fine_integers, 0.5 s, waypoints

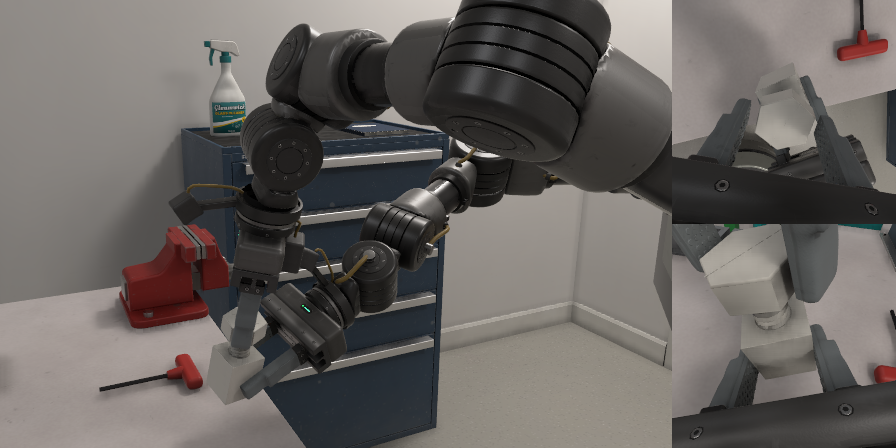R 631 321 69, 55 74 -40, 83 -48 27, 43. L 614 334 145, 27 -8 -96, 36 -91 17, 57. Camera 298 928 435, 32 -91 -26, -94 -33 0
63069,32134,6932,-19418,-13619,-14843,4340,61374,33435,14523,29293,5909,3775,5723

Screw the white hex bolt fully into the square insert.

63051,32095,6959,-19411,-13612,-14851,3353,61385,33367,14465,21060,19850,2113,5723
